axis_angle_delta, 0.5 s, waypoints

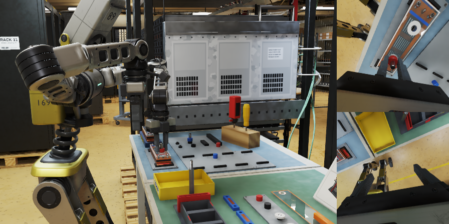R 273 -297 230, 0 0 -100, 0 -100 0, 110. L 340 33 52, 0 0 -100, 90 44 0, 24. Base. Camera 338 -1243 424, 3 98 -17, 100 -3 -2

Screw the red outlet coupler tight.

right position: 0.0 0.1 0.0
left position: 0.1 0.0 0.1; gripper: 3.4
base: 0.0 0.0 0.0
